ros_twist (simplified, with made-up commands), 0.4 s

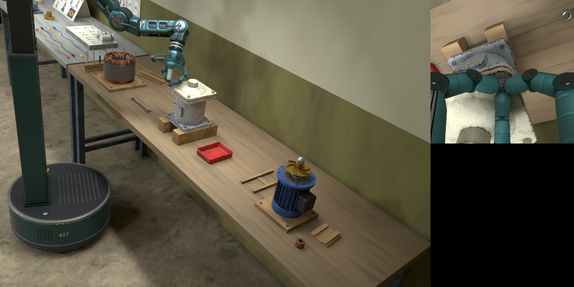R 490 -283 227, 1 0 -100, 52 85 0, 9, tips 0 -13 136, 11 6 136, -11 6 137. Base. Camera -3 -1971 986, 35 79 -51, 94 -33 13

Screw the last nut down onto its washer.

twist: {linear: {x: 0.002, y: -0.001, z: -0.001}, angular: {x: -0.01, y: -0.01, z: -1.61}}
gripper: {position: 0.000}
thumb: {thumb_x: 0.000, thumb_y: 0.003, thumb_z: -0.002}
index: {index_x: -0.005, index_y: -0.003, index_z: -0.005}
middle: {middle_x: 0.005, middle_y: -0.002, middle_z: -0.005}
cmd_vel: {linear: {x: 0.000, y: 0.000}, angular: {z: 0.000}}
